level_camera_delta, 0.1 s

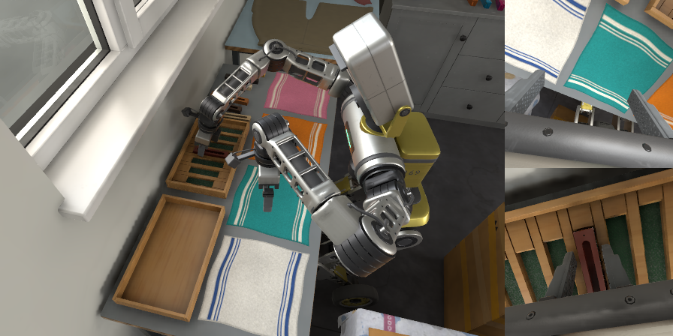R -178 896 799, -25 96 7, 23 -1 97, 35. L 37 705 494, 0 100 0, 0 0 100, 110. Base. Camera 931, 0 78 62, 100 0 0

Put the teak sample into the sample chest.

R501479505 L500500500 B500500500
